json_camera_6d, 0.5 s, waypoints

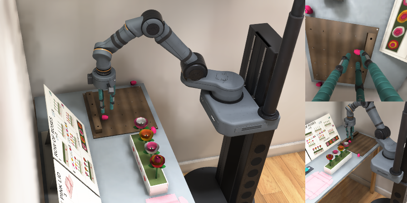R -214 24 1940, -3 77 64, -40 57 -71, 38. Base. Camera 1332, 5 -77 -63
{"arm": {"position": [-0.214, 0.024, 1.940], "rotation": [0.916, 0.280, -0.287, -0.400, 0.575, -0.714], "gripper": 0.038}, "base": [0.000, 0.000, 0.000]}

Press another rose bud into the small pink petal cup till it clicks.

{"arm": {"position": [-0.216, 0.046, 1.957], "rotation": [0.916, 0.287, -0.280, -0.398, 0.574, -0.716], "gripper": 0.038}, "base": [0.000, 0.000, 0.000]}
